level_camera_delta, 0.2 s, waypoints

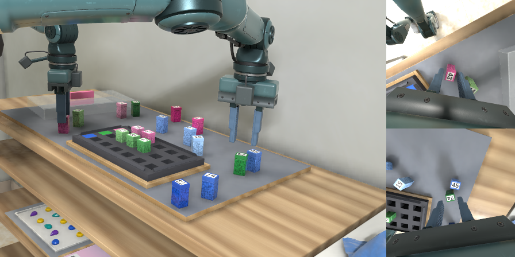R 120 266 840, 0 100 0, 95 0 -32, 34. L -305 303 1046, 0 100 0, -8 0 100, 33. Base. Camera 358, 2 29 96, 100 -6 0

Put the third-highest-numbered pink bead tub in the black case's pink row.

R500500500 L500504500
